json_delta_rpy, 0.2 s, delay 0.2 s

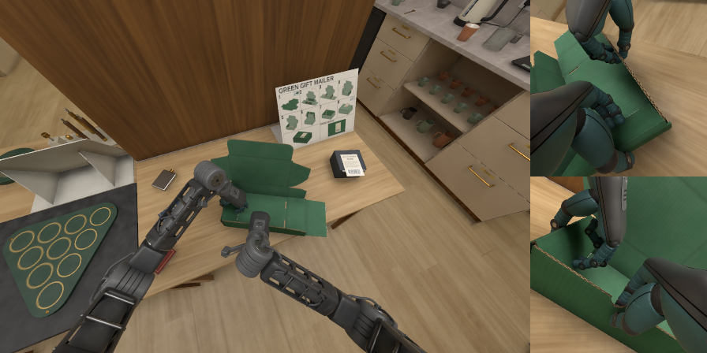R 397 27 837, 9 -1 -100, 99 -12 9, 0, tips 14 40 124, 17 51 124, 5 52 125, -13 52 122. L 475 135 832, 4 35 -94, 11 93 35, 41, tips 16 -19 124, 24 -74 125, 7 -76 124, -10 -40 65. Base. Head 0 60. Camera 227 0 1505, 50 0 -87, 0 -100 0

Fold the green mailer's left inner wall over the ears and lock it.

{"left": {"position": {"x": 1.6, "y": 1.4, "z": -2.9}, "grip": 0.28}}
